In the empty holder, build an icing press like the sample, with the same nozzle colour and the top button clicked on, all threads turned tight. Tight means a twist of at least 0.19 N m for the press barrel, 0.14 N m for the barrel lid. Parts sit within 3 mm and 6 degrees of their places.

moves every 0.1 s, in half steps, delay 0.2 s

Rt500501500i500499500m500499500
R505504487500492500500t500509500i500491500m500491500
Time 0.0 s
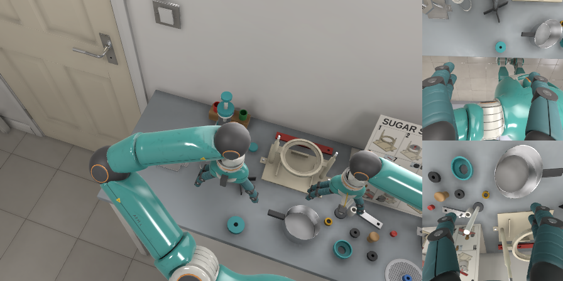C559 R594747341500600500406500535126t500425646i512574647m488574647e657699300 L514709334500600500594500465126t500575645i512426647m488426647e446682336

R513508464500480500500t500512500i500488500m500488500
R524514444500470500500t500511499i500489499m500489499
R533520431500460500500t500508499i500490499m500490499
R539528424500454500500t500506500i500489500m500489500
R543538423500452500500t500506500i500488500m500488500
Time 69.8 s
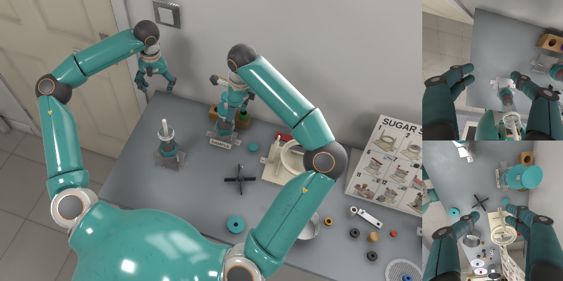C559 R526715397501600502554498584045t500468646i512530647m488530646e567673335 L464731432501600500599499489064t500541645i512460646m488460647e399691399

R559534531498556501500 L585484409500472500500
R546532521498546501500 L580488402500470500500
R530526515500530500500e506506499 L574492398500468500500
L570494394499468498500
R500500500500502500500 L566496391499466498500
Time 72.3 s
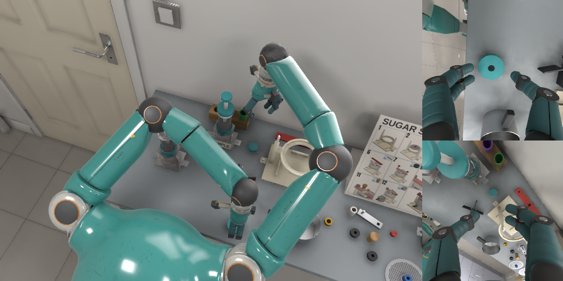C559 R541724405500600500587500549045t500468646i512530647m488530646e570677336 L524771333500600501519499598064t500541645i512460646m488460647e468686374

L499514498
L499528498t500497500i500503500m500503500
L497532499t500494500i500504500m500504500
L498526501t500498500i500503500m500503500
L500514500t500493499i500506499m500506499
Lt500501500i500501500m500501500
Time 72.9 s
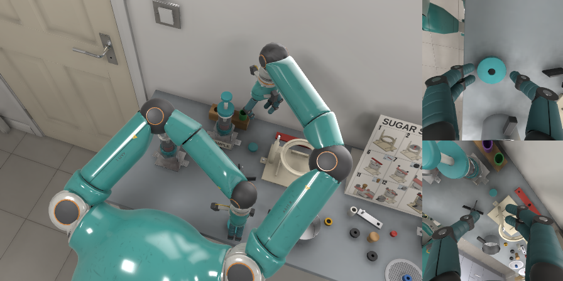C559 R542724405500600500587500549045t500468646i512530647m488530646e570677336 L524775333500600501519499598060t500538645i512462646m488462647e469688375

L500500500
Li500498501
Lt500496500i500504500m500504500
Li500505500m500505500
Lt500495500i500505500m500505500
Lt500500501i500505500m500501500
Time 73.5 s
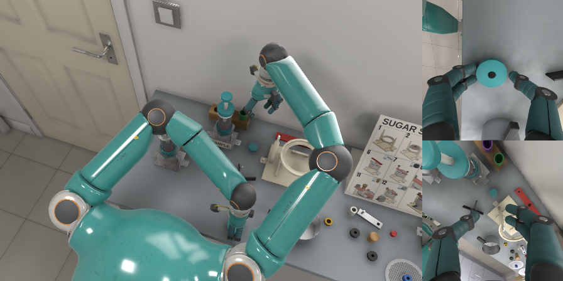C559 R541724405500600500587500549045t500468646i512530647m488530646e570677336 L524777333500600500519500598055t500537645i512464647m488465647e470688375

L500500500500498500500t500495499i500503499m500503499
Lt500486497i500508498m500510498
Lt500478494i500514497m500515497
Lt500478493i500516496m500517496
L500498500t500478494i500518496m500518496
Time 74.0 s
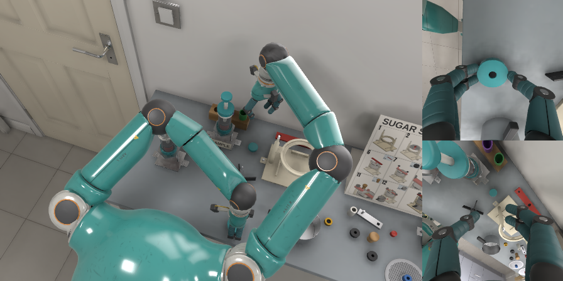C559 R541724405500600500587500549045t500468646i512530647m488530646e570677336 L524777333500600500519500598048t500533645i512468646m488468646e470688375

L500490500m500519496
L500476500
L500452504500488500500m500518496
L499430509500476500500
L498408525500464500500
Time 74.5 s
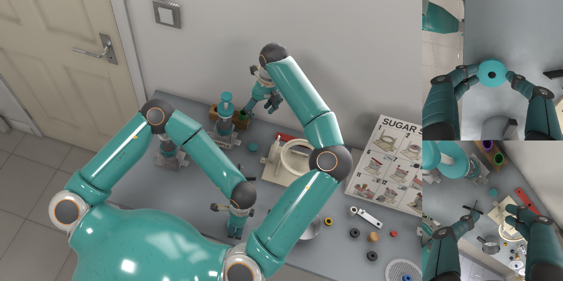C559 R542724405500600500587500549045t500468646i512530647m488530646e570677336 L524774333500600501519500598046t500532645i512469646m488469646e469687375

L492398543500458500500e453468518
L485396561500454500500e445474528
L479400577500452500500
L469406585500450500500
L458414590500450500500
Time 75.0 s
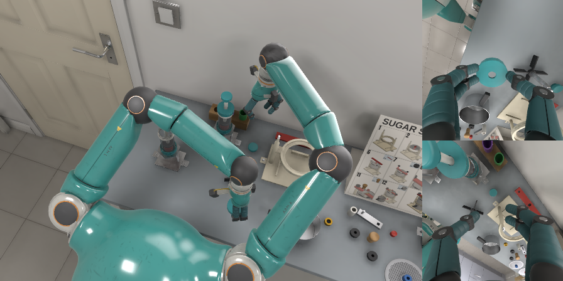C559 R541723405500600500587500549045t500468646i512530647m488530646e570676336 L522748344500600501481499598046t500532645i512469646m488469646e455676379

L449422594500450500500
L443430594500452500500
L435436591500452500500
L425440589500450500500
L417446586500450500500
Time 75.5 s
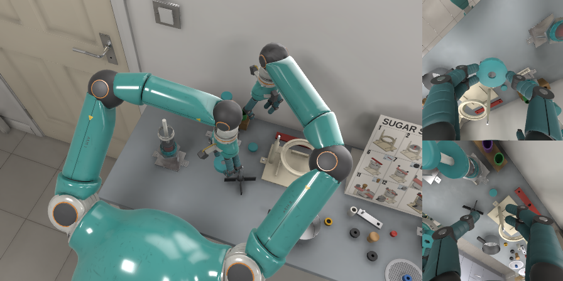C559 R541724405500600500587500549045t500468646i512530647m488530646e570677336 L511728366500600500443500582046t500532645i512469646m488469646e438670383

L411452582501452502500
L409458576501452502500
L408466570500454500500
L412474560500460500500e425500493
L422486547501466502500
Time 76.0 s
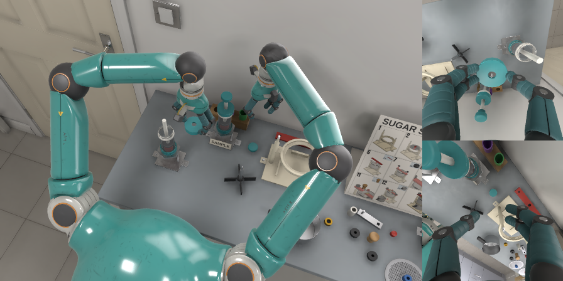C559 R541724405500600500587500549045t500468646i512530647m488530646e570677336 L488714389500600500412500548046t500532645i512469646m488469646e415668385

L440504532501472502500
L457518523501478502500
L479516511500486500500
hold
L500500500
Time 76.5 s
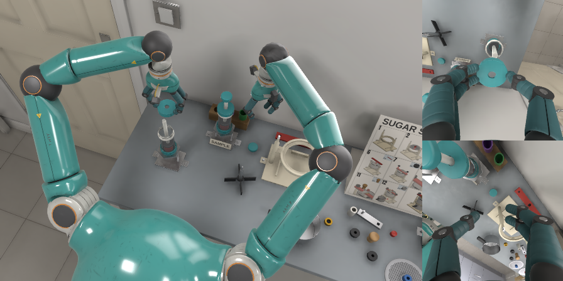C559 R541723405500600500587500549045t500468646i512530647m488530646e570677336 L470712401499600500402499520046t500532645i512469646m488469646e399669385

hold
L501500497
L499502487
L498506475
L497510467
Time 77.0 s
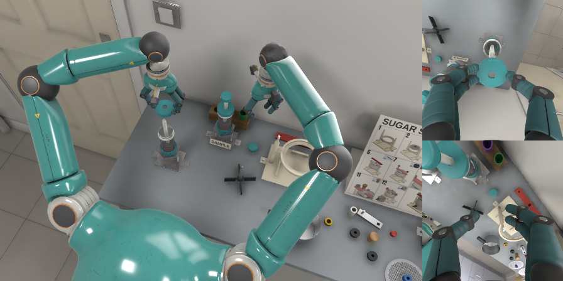C559 R541724405500600500587500549045t500468646i512530647m488530646e570677336 L469713401500600500401500517046t500532645i512469646m488469646e398670385

L497516468
L498522481
L499524494
L500520500
L500512500
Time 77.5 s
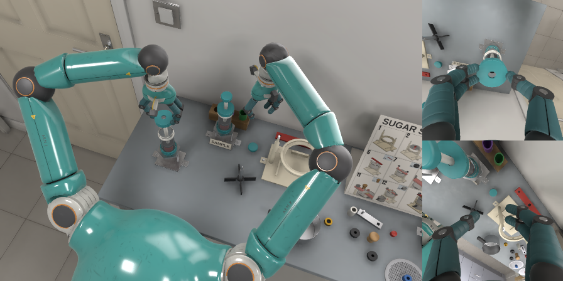C559 R541724405500600500587500549045t500468646i512530647m488530646e570677336 L468718394500600500401500517046t500532645i512469646m488469646e395670384

L500508500
L500508500
hold
hold
hold
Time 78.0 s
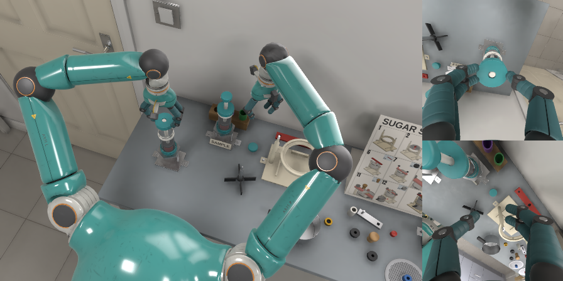C559 R541724405500600500587500549045t500468646i512530647m488530646e570677336 L468721394500600500401500517046t500532645i512469646m488469646e395671385

L500520500
L500540500
L500544500
L499534498
L499518498
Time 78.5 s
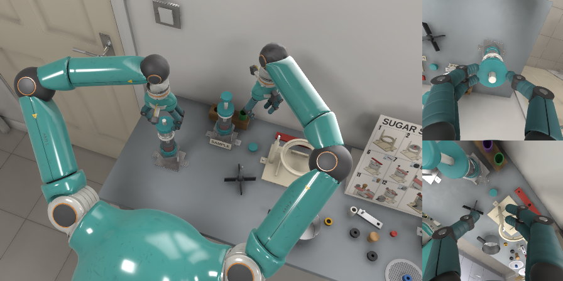C559 R541724405500600500587500549045t500468646i512530647m488530646e570677336 L468726394500600500402500517046t500532645i512469646m488469646e394672386

Le500496496
hold
hold
hold
hold
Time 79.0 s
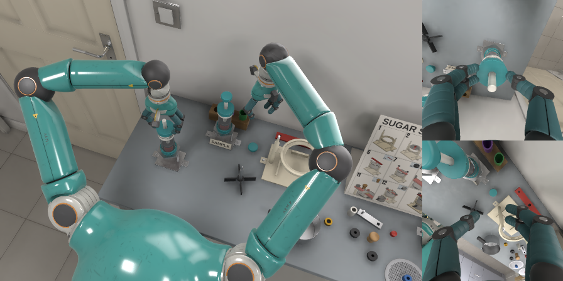C559 R541724405500600500587500549045t500468646i512530647m488530646e570677336 L468729394500600500402500517046t500532645i512469646m488469646e394673386

L498502501
L498506501
L500510500
L500510500
L500510500
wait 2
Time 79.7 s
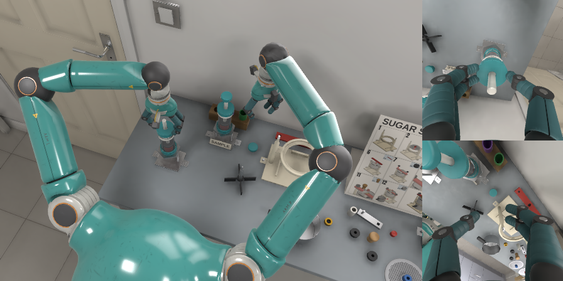C559 R541724405500600500587500549045t500468646i512530647m488530646e570677336 L468731394500600500402500517046t500531645i512469646m488469646e394673387

L500500500
hold
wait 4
L498502501501516502500
L498502501501552502500
L498504501499578503500
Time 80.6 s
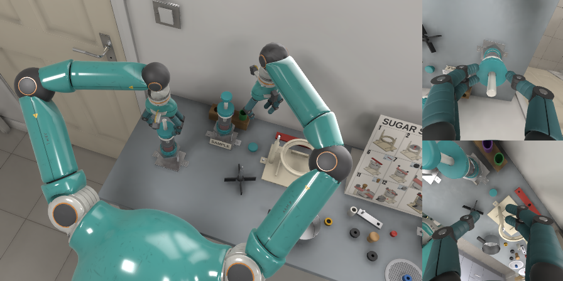C559 R541724405500600500587500549045t500468646i512530647m488530646e570677336 L468731394500600500402500522045t500531645i512469646m488469646e394674387

L501506502499588503500
L501506502501590502500
L501506502501590502500
L501504502501588502500
L502504504501588502500
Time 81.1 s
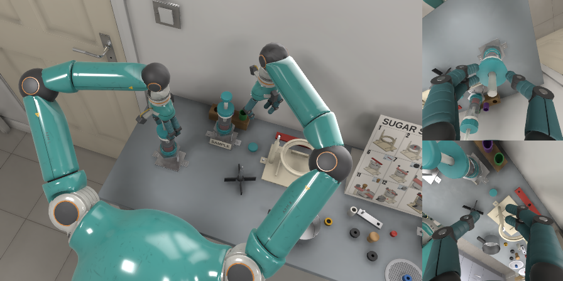C559 R541723405500600500587500549045t500468646i512530647m488530646e570677336 L468731394500600500446500584046t500532645i512469646m488469646e394679391

L501504502501590502500
L501504502501590502500
L501504502501590502500
L501504502503588501500
L503504501502588499500
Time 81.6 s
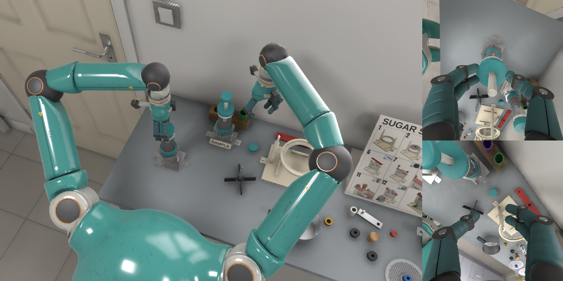C559 R541724405500600500587500549045t500468646i512530647m488530646e570677336 L468732394500600500526500597045t500532645i512469646m488469646e394684394

L503504501500590500500
L503502501500590500500
L503502501502590499500
L502504499502588499500
L500504500502588499500
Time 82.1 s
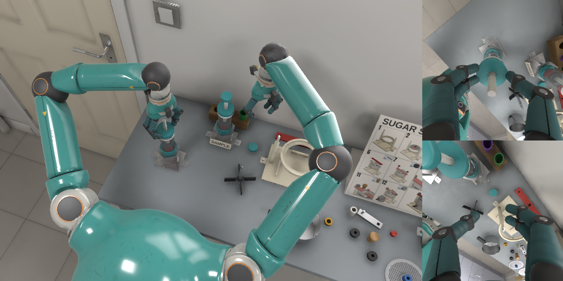C559 R541724405500600500587500549045t500468646i512530647m488530646e570677336 L469732394500600499588500547045t500531645i512469646m488469646e396690397

L500502500502590499500
L502504499500590500500
L502504499500590500500
L500502500500590500500
L500504500500590500500
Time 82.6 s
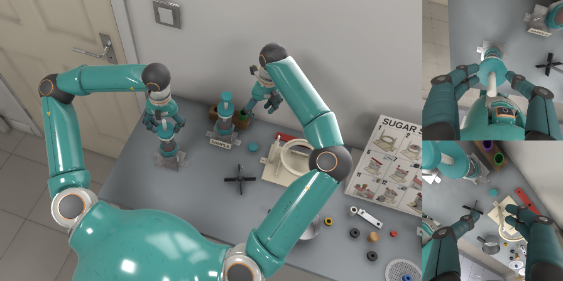C559 R541723405500600500587500549045t500468646i512530647m488530646e570677336 L469732394500600500594500467045t500532645i512469646m488469646e398695400

L500504500500588500500
L500502500499590498500
L500502500498590501500
L500504500498590501500
L500504500500588500500
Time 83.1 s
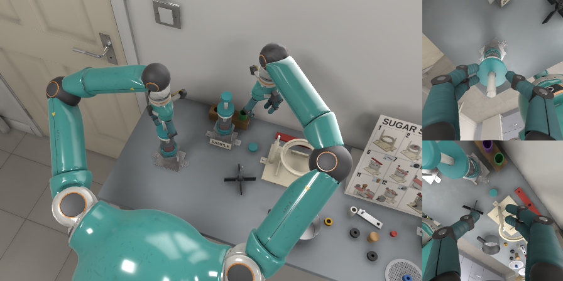C559 R541724405500600500587500549045t500468646i512530647m488530646e570677336 L468732394500600500539500408045t500532645i512469646m488469646e400701403

L500504500500588500500
L500504500498590501500
L498504501498590501500
L498504501498590501500
L498502501498590501500
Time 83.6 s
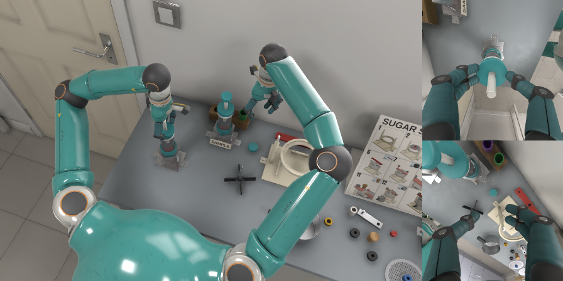C559 R541723405500600500587500549045t500468646i512530647m488530646e570677336 L468732393500600500467500406045t500532645i512469646m488469646e402705405

L500502500498590501500
L498504501498588501500
L498504501498588501500
L498502501499586503500
L498502501499576503500
